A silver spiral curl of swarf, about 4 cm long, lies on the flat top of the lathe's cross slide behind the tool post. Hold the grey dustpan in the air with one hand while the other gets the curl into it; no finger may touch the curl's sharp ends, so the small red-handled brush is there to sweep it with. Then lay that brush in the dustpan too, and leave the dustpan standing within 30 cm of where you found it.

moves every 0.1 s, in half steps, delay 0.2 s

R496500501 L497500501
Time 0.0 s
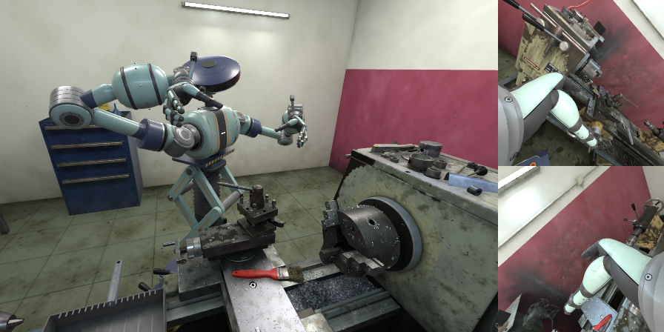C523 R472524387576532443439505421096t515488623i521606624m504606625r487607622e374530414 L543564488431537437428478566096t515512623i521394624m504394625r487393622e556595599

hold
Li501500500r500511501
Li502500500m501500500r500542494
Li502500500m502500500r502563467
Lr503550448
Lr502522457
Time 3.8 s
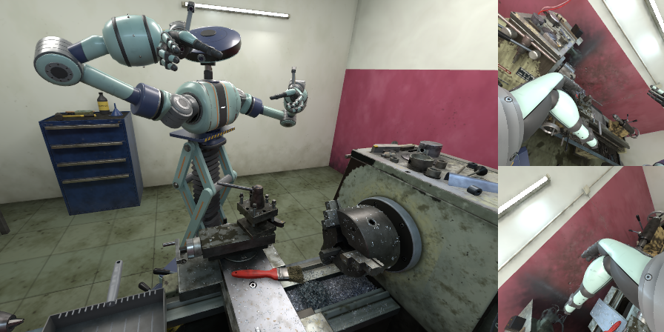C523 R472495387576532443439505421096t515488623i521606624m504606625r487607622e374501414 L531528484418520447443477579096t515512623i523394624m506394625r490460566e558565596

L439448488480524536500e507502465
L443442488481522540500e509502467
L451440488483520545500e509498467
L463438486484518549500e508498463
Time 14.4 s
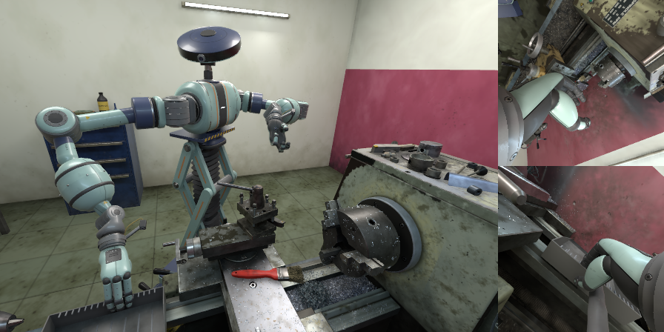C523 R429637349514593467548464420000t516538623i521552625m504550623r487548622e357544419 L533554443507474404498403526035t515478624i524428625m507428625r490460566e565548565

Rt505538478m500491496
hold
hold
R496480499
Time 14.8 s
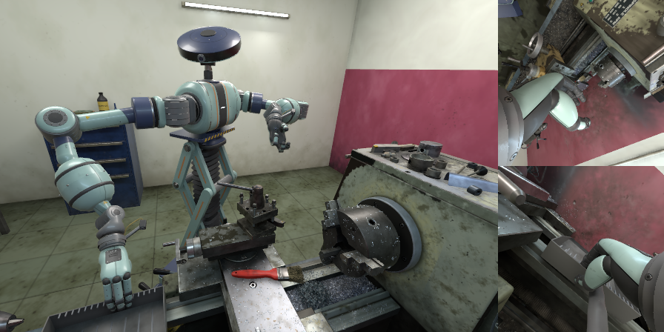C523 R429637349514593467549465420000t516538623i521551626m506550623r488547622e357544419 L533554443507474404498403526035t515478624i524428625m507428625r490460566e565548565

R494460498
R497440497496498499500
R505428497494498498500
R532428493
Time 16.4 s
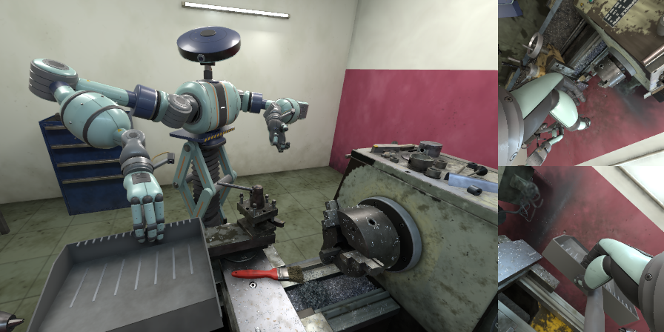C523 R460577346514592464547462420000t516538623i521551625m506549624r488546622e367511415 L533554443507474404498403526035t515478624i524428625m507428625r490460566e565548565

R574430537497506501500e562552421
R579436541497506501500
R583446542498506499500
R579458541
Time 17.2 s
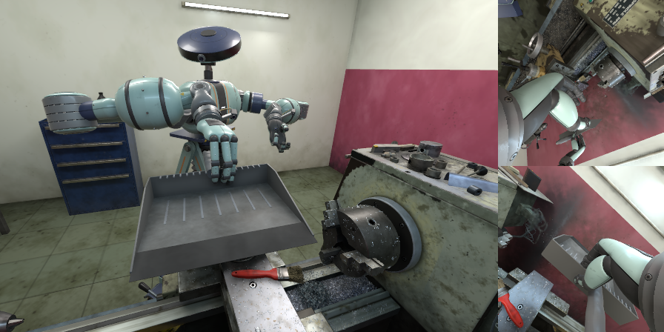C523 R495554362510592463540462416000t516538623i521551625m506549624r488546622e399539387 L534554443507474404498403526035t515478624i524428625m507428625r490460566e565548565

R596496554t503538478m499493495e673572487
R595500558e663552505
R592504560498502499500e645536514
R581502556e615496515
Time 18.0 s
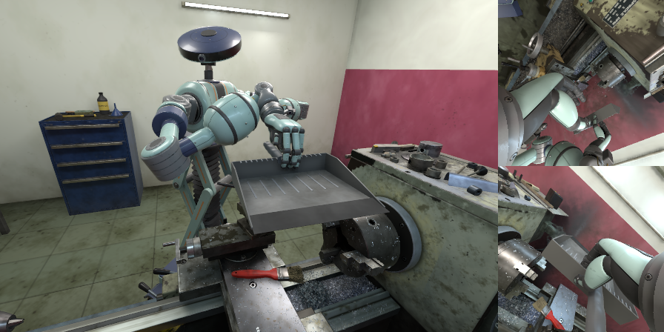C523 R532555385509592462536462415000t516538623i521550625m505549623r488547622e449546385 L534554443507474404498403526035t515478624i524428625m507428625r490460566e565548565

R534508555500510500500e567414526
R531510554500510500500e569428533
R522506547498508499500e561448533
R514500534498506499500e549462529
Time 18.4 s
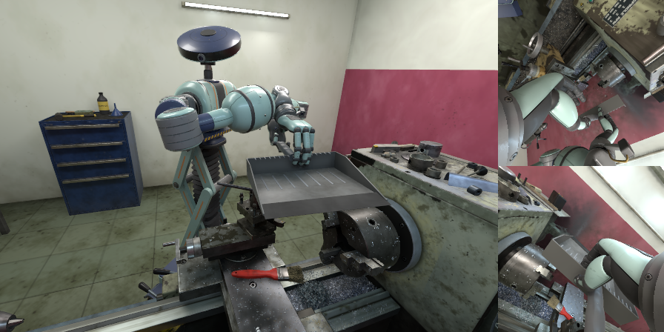C523 R540558396507592462530462413000t516538623i521550625m505549623r488546622e460529390 L533554443507474404498403526035t515478624i524428625m507428625r490460566e565548565

R503500518e534484519
Ri497472484m500494496e520498511
R495496503
hold
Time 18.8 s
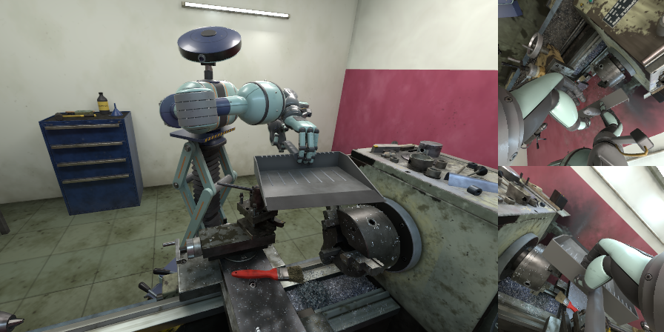C523 R543559402506592461527461412000t516538623i521550625m505549623r488547622e465523392 L533554443507474404498403526035t515478624i524428625m507428625r490460566e565548565

hold
hold
hold
R496496505
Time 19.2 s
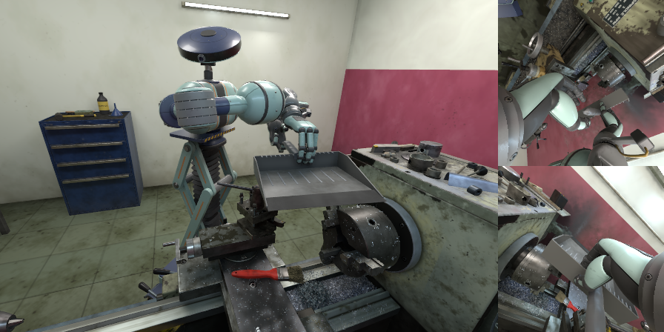C523 R543559402506592461527461412000t516538623i521550625m505549623r488547622e465523392 L533554443507474404498403526035t515478624i524428625m507428625r490460566e565548565

R497496503497500501500
R497496503
hold
L496500501
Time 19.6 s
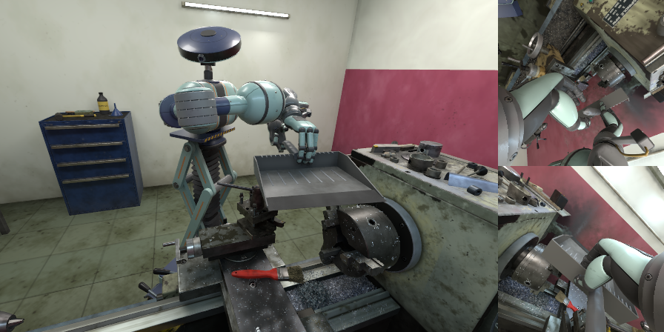C523 R543559402505592461527461412000t516538623i521550625m505549623r488547622e465523393 L533554443507474404498403526035t515478624i524428625m507428625r490460566e565548565

L492502493499498497500
Rt502537479m500494497 L489506484498496493500
L485508474496496492500
L486508466496494492500
L493506464
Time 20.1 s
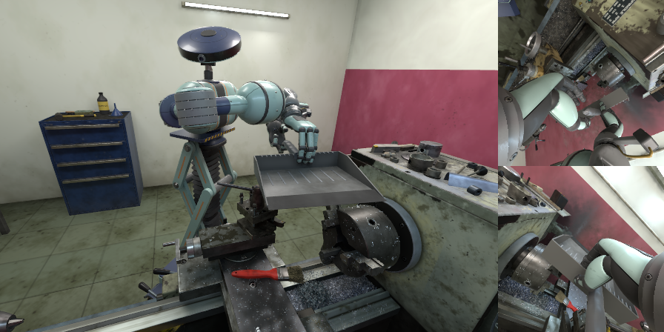C523 R543559402505592461527461412000t516538623i521550625m504549623r488547622e465523393 L533555440508473404495404527035t515478624i524428625m507428625r490460566e564550560

L499502466
L500498468501500498500
L498498468
L499498470
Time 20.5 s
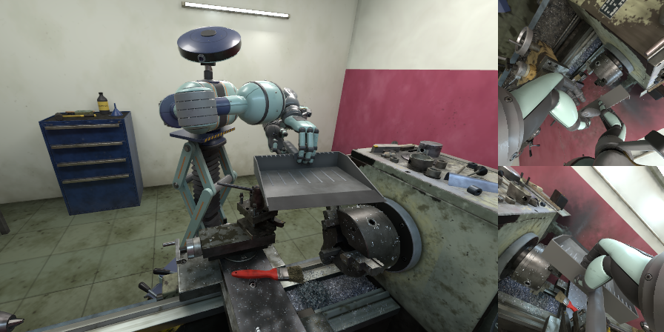C523 R543559402505592461527461412000t516538623i521550625m504549623r488547622e465523393 L532556432509471405492404528035t515478624i524428625m506428625r490460566e562551552

L498498474
L497498484
hold
hold
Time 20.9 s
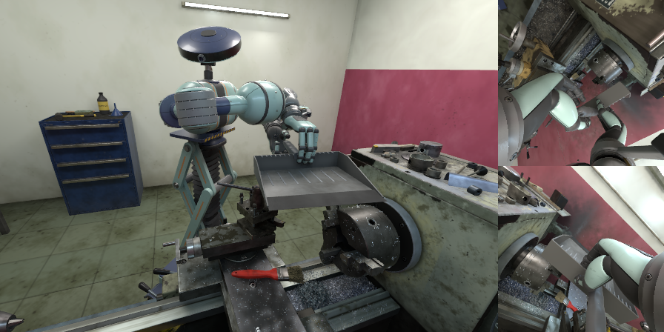C523 R543559402505592461527461412000t516538623i521550625m504549623r488547622e465523393 L533556426509471405491404528035t515478624i524428625m506428625r490460566e561551547

Lt500499500i500501500m500501500
Lt500496500i500504500m500504500
Lt500492500i500508500m500508500
Lt500490500i500510500m500510500
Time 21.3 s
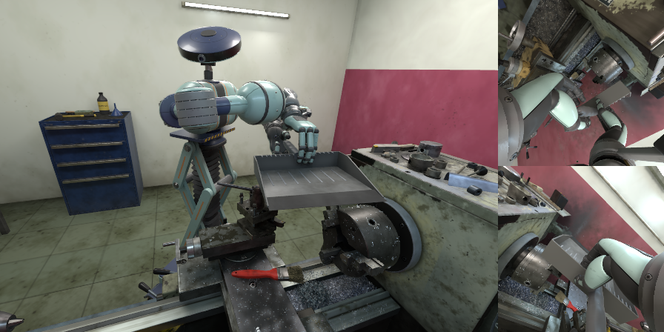C523 R543559402505592461527461412000t516538623i521550625m504549623r488547622e465523393 L533556425509471405491404528034t515478624i524429625m506429625r490460566e561551547

Lt500492498i500504499m500504499r500500499
Lt502478493i498509497m499509496r500500497
Lt504464483i497517493m499516491
Lt505460479i497521491m499520490r500500497
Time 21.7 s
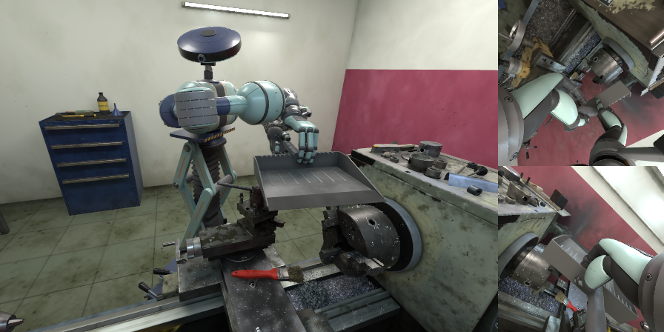C523 R543559402505592461527461412000t516538623i521550625m504549623r488547622e465523393 L533556425509471405491404528021t515471624i524435625m507435625r490460566e561550547

Lt505460479i497523491m499521490r500500497
Lr500500497
Lr500500497
Lt505461480i498522492r500499497
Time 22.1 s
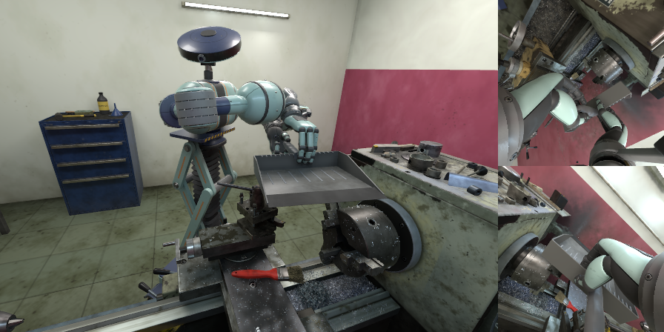C523 R543559402505592461527461412000t516538623i521550625m504549623r488547622e465523393 L533556425509472404491404527017t515468624i522436625m507436625r490460562e561550547

Lt505463481i499521492
Lt505464482i499520492m498520490r500499497
L496498501t504466483i498519492m498519491
R497498503500500500500t500523490i498482491m500497498r500496498 Lt503468485i496517493m498517492r500499498
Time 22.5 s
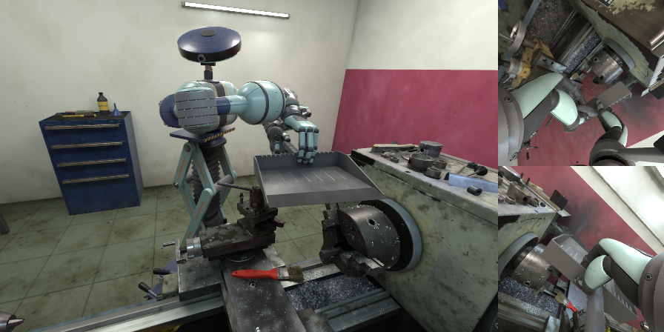C523 R543559402505592461527461412000t516538623i521550625m504549623r488547622e465523393 L533556425509472404491404527017t515468624i524436625m508436625r490459558e561550547

Rt500504499i500497499m500499500r500499500 Lt503468486i496516494
Rt500499500i500501500m500501500r500501500 Lr500499499
Lt504467485i498517494
Rt500501499i500501499m500501499r500501499 Lt505466484
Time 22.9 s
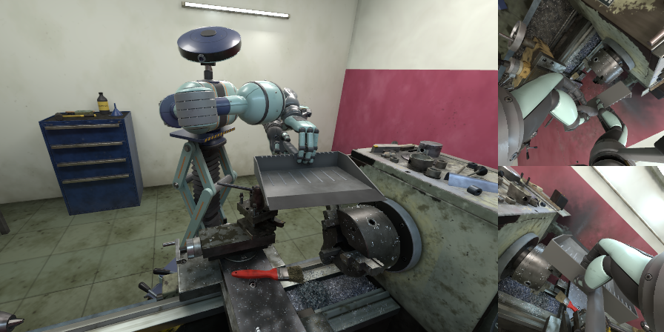C523 R543559402505592461527461412000t516536624i521551626m504550624r488547622e465523393 L533556425509472404491404527018t515469624i523437625m507436625r490458556e561550547

Rt500501499i500501500m500502500r500501500
Rt500498499i500504500m500504500r501504500
Rt499494500i500511500m500510501r501509500
Rt499489501i500513500m500513502r500519501 Lt505464483i498517494m499518492
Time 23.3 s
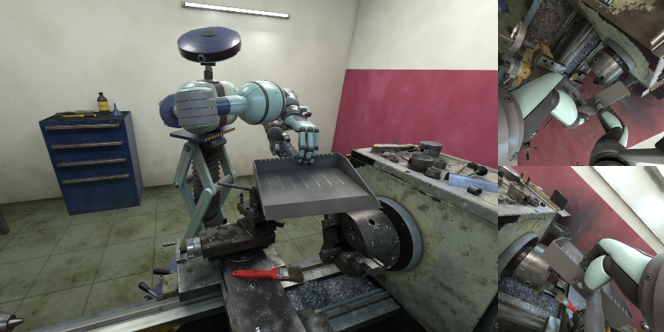C523 R543559402505592461527461412003t516534623i521553626m504552623r488549622e465523393 L533556425509473404491404526018t515470624i523437625m507436624r490457555e561550547

Rt499489501i500513500m500514502r500513500 Lt505463482
Rt500493501i500508500m500510501r499512499
Rt500498500r499506499 Lm498519492
Rt500501500
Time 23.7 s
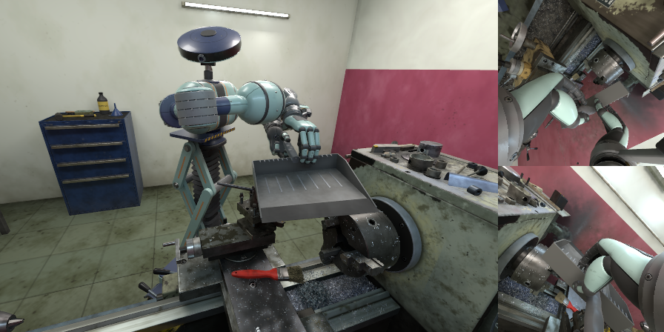C523 R543559402505592461527461412029t515523624i521567625m504567625r488565622e465523393 L533557425509473404491404526019t515470624i524437625m508435624r490457555e561549547

hold
R495494503r500501500
R495480503e512490508
R495466503e509472511 Lt505464483m498518493
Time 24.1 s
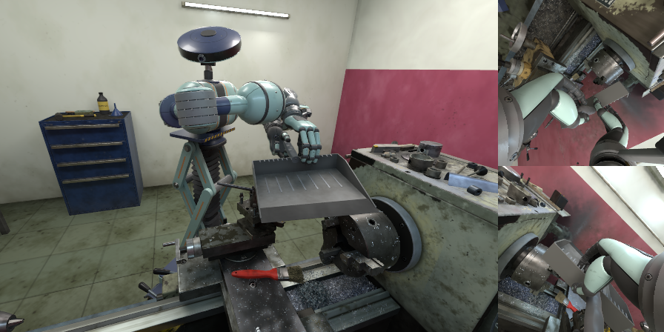C523 R543559402505592461527461412032t515523624i521570625m504570625r487570621e465522393 L533556425509473404491404526019t515470624i524437625m507436624r490457555e561549547

R494456504e508460515
R493452502e502458513
R489450494e496460511
R485454482e487460508
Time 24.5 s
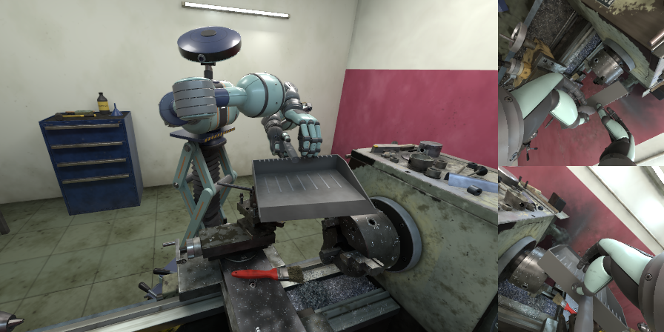C523 R543551402505592461527461412032t515523624i521570625m504570625r487571621e463514394 L533557425509473404491404526019t515470624i524437625m506436624r490457555e561549547

R475460467e473462504
R471468459e468470500
R475478467501500498500e480490498
R482486477e494502498
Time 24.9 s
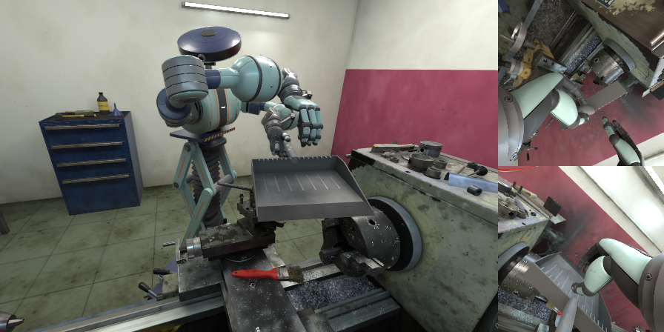C523 R539542396505592461527461412032t515523624i521570625m504570625r487571621e454504394 L533556425509473404491404526019t515470624i524437625m506436624r490457555e561549547

R490492491e510506501
hold
R499498504
hold
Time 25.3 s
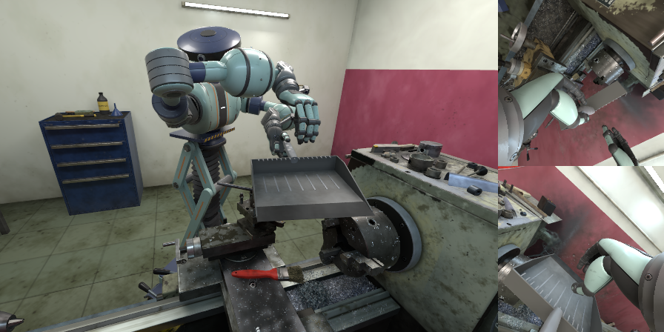C523 R537540391506592461527461412032t515523624i521570625m504570625r487571621e451504393 L533556425509473404491404526019t515470624i524437625m505436624r490457555e561549547

Rt500499500i500501500
Rt500494502i500509502m500504501r500497499
Rt500482502i501518502m501515502r501483489
Rt500472500i502528500m502527501r502470469
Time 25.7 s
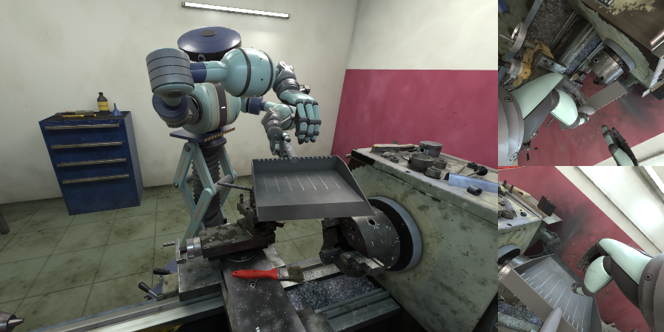C523 R537540391506592461527461412033t515523624i521571625m504570625r487571621e451504393 L533556425509473404491404526019t515470624i524437625m505436624r490457555e561549547

Rt500472497i502526497m502530499r502474453
Rr501489464
Rm501510498r501499481
Rr501499493
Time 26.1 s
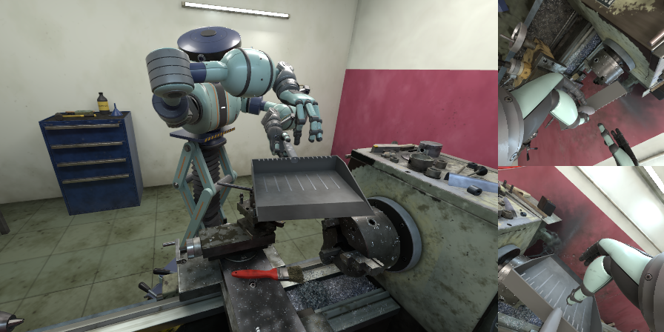C523 R537540391506592461527461412094t515493624i523602626m506601627r490539580e451504393 L533557425509473404491404526019t515470624i524437625m505436624r490457555e561549547

Rr500500494
R494498500500498500500t500502501i500498501m500497500 L496498507494500500500
R486498491499490502500t500505501i500494500m500494500 L496504520489498501500
R479500481499480504500t500509501i500491500m500491500 L496512539483494501500
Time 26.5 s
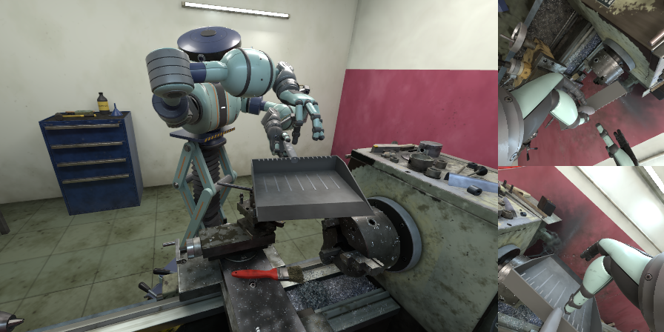C523 R537540391506592461527461412096t515488623i523604625m507606625r490539567e450504393 L533556425509473404491404526019t515470624i524437625m505436624r490457555e561550548

R471500472499470504500t500511501i500491500m500490500 L495522561477490501500
R466498468496466505500t501511501i500491500m500489500 L493528578470488501500t504464483m500517494
R464500467496466505500i500490500m500489500 L492532588466488500500
R465500465498464506500t500504499i500489500m500489500 L492536590466486500500
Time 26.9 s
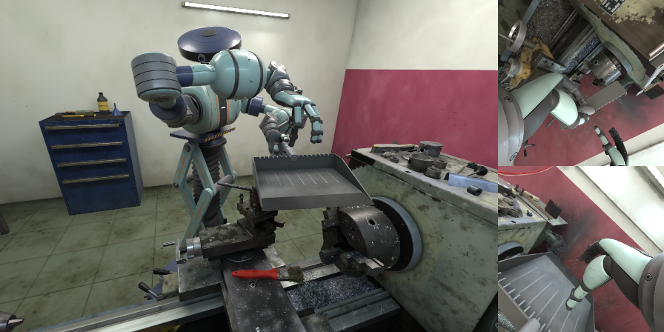C523 R533541386509592461543461419079t515499626i523593626m506595625r490540566e437510388 L533560436514463408490407536019t515470624i524437625m506436624r490457555e560566558

R468500464498464506500t500506499i500489500m500489500 L490542589471486499500e446610596
R466500464496466505500t500509499i500490500m500489500 L485548585475490498500
R466500464496466505500t500509500i500496500m500495500 L480552580482492498500t504465484m499516493
R466500464498464506500t500510500i500497500m500496500 L479556577487492496500
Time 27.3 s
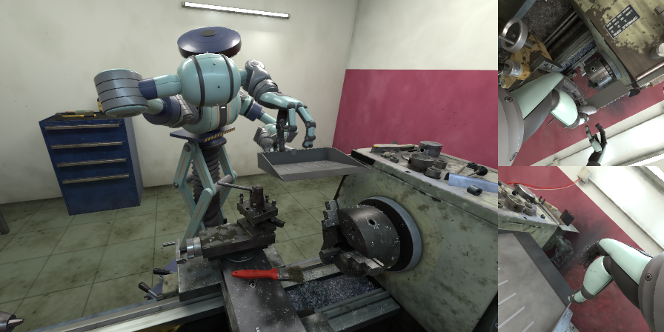C523 R527541378515592463565462434057t515507625i523579626m506581625r490540566e419519385 L532569456523446419487416552019t515470624i524437625m507435625r490457555e549588579

R466502464498464506500i500495499m500496499 L479558577489492496500t504466485i497516494m499516494
R467502466498464506500t500499500i500499500m500499500 L480560575490492497500
R467502466496464505500t500499500m500499500 L481564570494494498500t505466484
R469504467496466505500t500504499i500499500m500499500 L486570563500496500500t505465484
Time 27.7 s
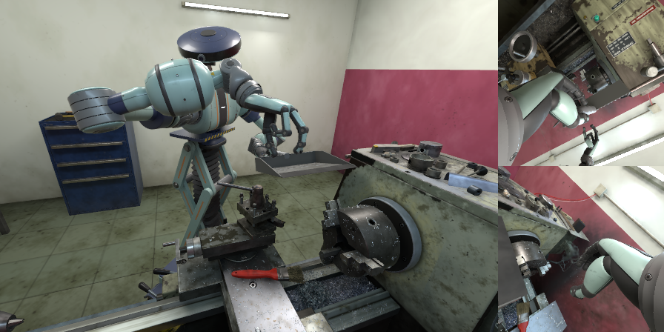C523 R521542369521592466582465455041t515518625i523573625m506574625r490540566e406528386 L528583473527441424483420557019t515470624i524437625m507435625r490457555e536598599

R470508469498466506500t501520496i500491498m500492498r500501498 L490574556506498502500e476490553
R472510470498464506500t500502500i500501500m500500501r501500500 L494580544510500503500
R475516473496464505500m500503501r500500501 L498584531513500506500
R476520475496466505500 L501578504514498509500
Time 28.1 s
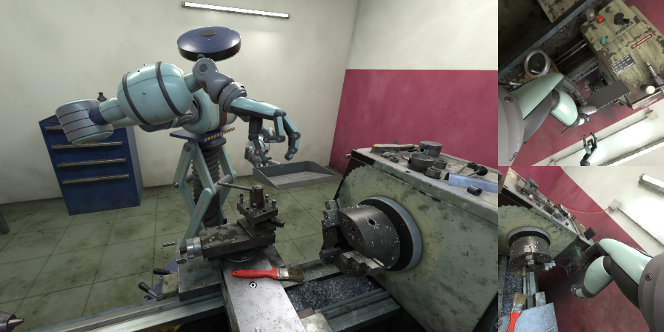C523 R515543362525592471593468479027t516527623i523569624m506570624r490541565e398534388 L526600486530445422483417553019t515470624i524437625m507436625r490457555e528597613

R477524480496466505500 L509560461515496511500
R480528483496464505500 L513542427515496511500
R484536484498464506500 L517528411512498508500
R487540487498466508500 L518518411510498508500e539510399
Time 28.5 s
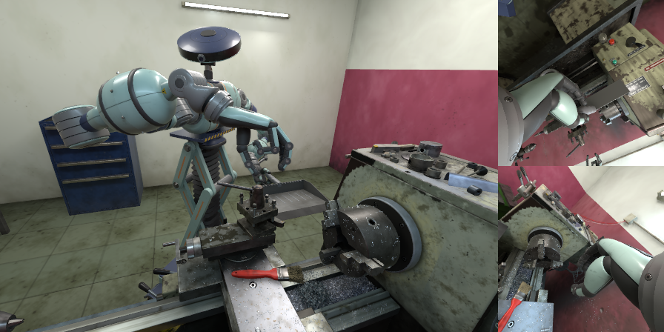C523 R511548357529593476596472506040t515520624i523575625m506575625r490540566e396537389 L528616483535459416490409540019t515470624i524437625m507435625r490457555e529601605

R489542494496466507500 L520510418508498507500t505464483
R491546501496464505500 L519504428506500506500
R492554506496464505500 L513502447503500503500
R494558506496466505500 L507498466500500500500
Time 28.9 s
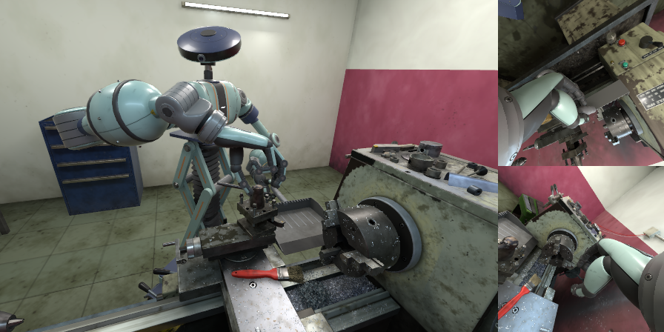C523 R509558355530594482592477532040t515519624i523575625m506575625r490540566e398536388 L533621464539470413496405531019t515470624i524437625m507435625r490457555e536602586

R495562509496466505500 L503496484498500499500
R498564512496466507500e560482484 L499496497
R500564513498464508500e569480483
R499562510496464505500e571486483
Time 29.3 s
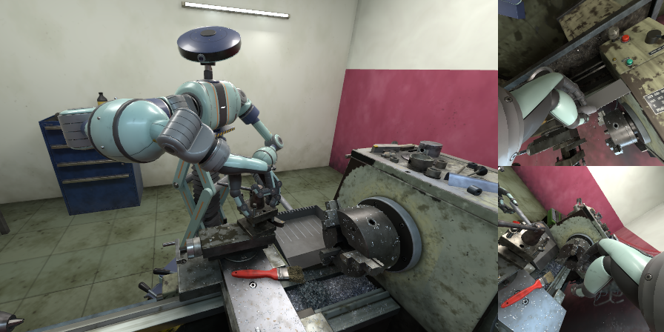C523 R508572356530595489581481556040t515519624i523575625m506575625r490540566e403535386 L535622457539473412498404528019t515470624i524437625m507435625r490457555e538602581

R498566512496464505500e575492484
R498566512498466508500
R498564512496466507500
R498566512496464507500
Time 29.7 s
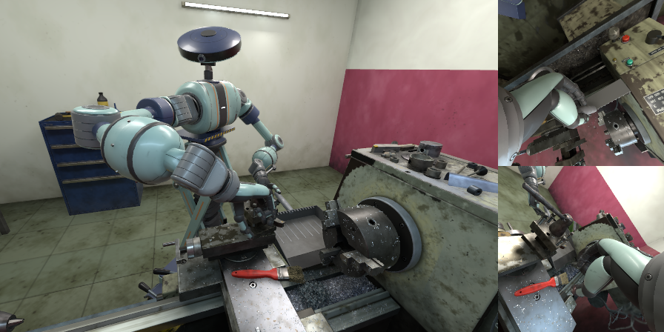C523 R509587358528596495563486576040t515519624i523575625m506575625r490540566e412534384 L534622457539473412498404528019t515470624i524437625m507435625r490457555e538602581

R498564512496464507500 Lt507464484
R500564513498466506500
R498562512498466506500e591538498 Le501500498
R496558511496468505500
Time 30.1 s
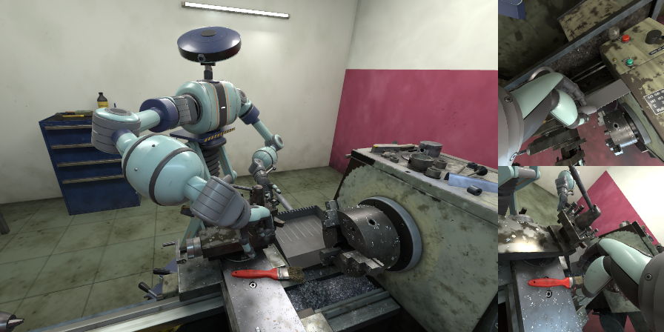C523 R509602360524597500541490591040t515519624i523575625m506575625r490540566e425537382 L535622457539473412498404528019t515470624i524437625m507435625r490457555e538602581

R496546511496476505500
R498526508499486504500
R496508505499494502500
hold
